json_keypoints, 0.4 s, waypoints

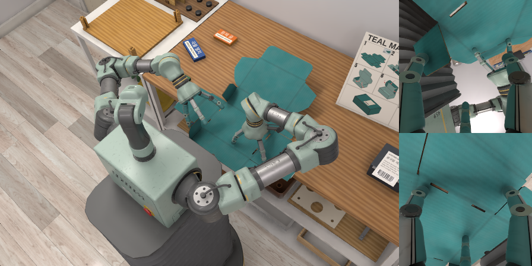R 408 -100 14, 0 0 -100, -100 -2 0, 142, tips 0 -82 147, 71 41 146, -71 41 146. L 339 81 107, -12 -78 -62, 99 -10 -7, 142, tips 0 82 147, 72 -41 146, -70 -41 147. Base. Camera -248 -616 1346, 35 45 -83, 67 -74 -12
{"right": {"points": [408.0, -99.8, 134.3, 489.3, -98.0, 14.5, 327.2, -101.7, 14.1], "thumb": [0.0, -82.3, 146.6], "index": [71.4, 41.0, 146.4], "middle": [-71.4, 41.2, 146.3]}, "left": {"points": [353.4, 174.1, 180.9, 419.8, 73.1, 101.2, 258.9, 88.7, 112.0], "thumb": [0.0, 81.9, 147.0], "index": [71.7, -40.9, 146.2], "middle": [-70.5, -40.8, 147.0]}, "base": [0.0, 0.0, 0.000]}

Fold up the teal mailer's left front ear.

{"right": {"points": [409.0, -100.4, 121.3, 486.0, -99.7, 1.2, 331.8, -101.4, 1.4], "thumb": [0.0, -76.5, 148.4], "index": [57.4, 34.1, 151.4], "middle": [-65.0, 32.7, 149.9]}, "left": {"points": [356.1, 121.3, 156.2, 422.5, 20.2, 76.6, 261.5, 35.5, 87.8], "thumb": [0.0, 81.3, 147.4], "index": [68.5, -40.0, 147.5], "middle": [-70.1, -41.7, 147.4]}, "base": [-0.1, 0.1, 0.000]}
